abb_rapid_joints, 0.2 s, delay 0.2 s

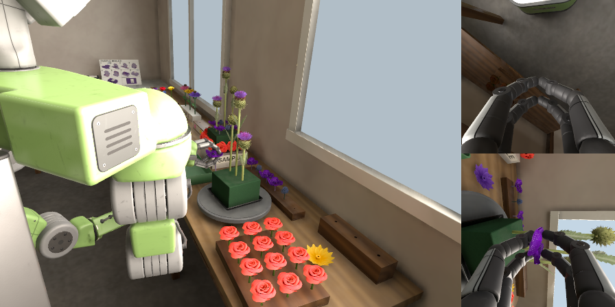R joints -38 14 44 53 -44 -95 95, 674 -29 1079, 80 -56 -21, 17 -12 98, 9, tips 18 -11 146, 18 14 146, -18 12 146, -18 -12 147. L joints -15 -21 54 53 36 -91 -52, 466 56 703, 13 -19 -97, 6 98 -19, 0, tips 18 7 146, 18 -6 146, -18 -6 146, -18 6 146. Torso joints 696. Base. Camera -257 -477 1530, 85 35 -40, 40 -92 4
T_ROB_R: MoveAbsJ [-38.4,13.6,43.9,53.0,-44.2,-94.9,94.6], vmax, fine, tool0;
T_ROB_R: g_MoveTo 8.8;
T_ROB_R: Set_thumb [18.4,-10.5,145.9];
T_ROB_R: Set_index [18.4,14.2,146.3];
T_ROB_R: Set_middle [-18.4,12.2,146.2];
T_ROB_R: Set_ring [-18.4,-12.2,146.5];
T_ROB_L: MoveAbsJ [-14.8,-21.1,54.5,52.8,36.0,-90.8,-52.5], vmax, fine, tool0;
T_ROB_L: g_MoveTo 0.0;
T_ROB_L: Set_thumb [18.2,6.8,146.1];
T_ROB_L: Set_index [18.4,-6.2,146.2];
T_ROB_L: Set_middle [-18.4,-6.5,145.5];
T_ROB_L: Set_ring [-18.4,6.4,146.2];
Set_torso [696.2];
Set_base [0.0,0.0,0.0];

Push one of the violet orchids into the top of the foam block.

T_ROB_R: MoveAbsJ [-37.9,13.6,43.2,53.0,-45.5,-93.6,95.8], vmax, fine, tool0;
T_ROB_R: g_MoveTo 0.0;
T_ROB_R: Set_thumb [17.9,-2.6,142.3];
T_ROB_R: Set_index [18.4,0.8,140.8];
T_ROB_R: Set_middle [-18.4,0.1,141.1];
T_ROB_R: Set_ring [-18.4,0.2,141.6];
T_ROB_L: Set_thumb [18.2,4.6,144.8];
T_ROB_L: Set_index [18.4,-3.0,144.9];
T_ROB_L: Set_middle [-18.4,-2.9,144.1];
T_ROB_L: Set_ring [-18.4,2.8,144.3];
